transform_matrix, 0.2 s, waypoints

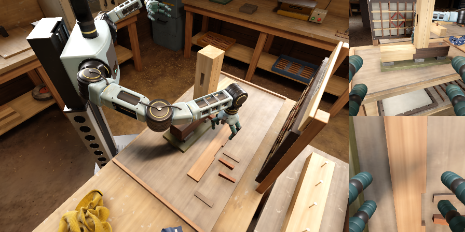R 597 -311 88, -1 0 -100, 67 -74 -1, 73, tips 19 -45 131, 19 45 131, -19 45 131, -19 -45 131. L 379 387 349, 40 -91 -13, -91 -41 3, 95, tips 19 56 131, 19 -55 131, -19 -55 131, -19 55 131. Base. Camera 296 -828 807, 9 66 -75, 99 -13 0
right matrix: 0.744 0.668 -0.012 0.597 0.668 -0.744 0.004 -0.311 -0.006 -0.011 -1.000 0.088; gripper: 0.073; thumb: 0.019 -0.045 0.131; index: 0.019 0.045 0.131; middle: -0.019 0.045 0.131; ring: -0.019 -0.045 0.131
left matrix: 0.081 -0.911 0.404 0.379 -0.109 -0.411 -0.905 0.387 0.991 0.029 -0.133 0.349; gripper: 0.095; thumb: 0.019 0.056 0.131; index: 0.019 -0.055 0.131; middle: -0.019 -0.055 0.131; ring: -0.019 0.055 0.131
base: 0.000 0.000 0.000

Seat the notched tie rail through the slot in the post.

right matrix: 0.713 0.701 0.001 0.605 0.701 -0.713 -0.007 -0.306 -0.004 0.005 -1.000 0.086; gripper: 0.074
left matrix: 0.082 -0.911 0.403 0.378 -0.109 -0.410 -0.905 0.387 0.991 0.030 -0.133 0.349; gripper: 0.096; index: 0.019 -0.056 0.131; middle: -0.019 -0.056 0.131; ring: -0.019 0.056 0.131
